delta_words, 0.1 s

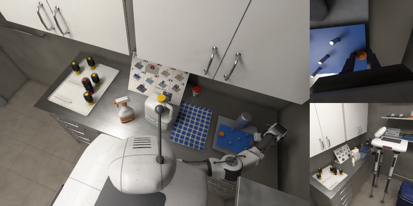R 662 1061 364, -1 100 0, 98 1 -22, 38. Base. Camera 1124, 2 85 53, 100 -3 0

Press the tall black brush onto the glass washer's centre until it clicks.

R left 2 up 11 ccw 1 open 32 B500500500
